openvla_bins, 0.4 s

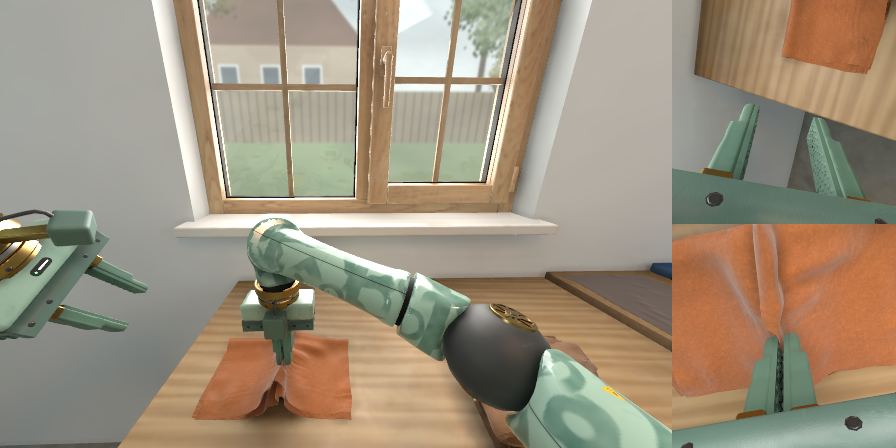R -91 232 396, 0 96 29, 100 -1 3, 2. L -283 108 299, 20 61 77, 0 79 -62, 40. Base. Head 0 17. Camera 1175, 0 -95 -30

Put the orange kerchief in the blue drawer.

128 122 127 128 128 128 0 128 128 128 128 128 128 92 128 128 128 128 128
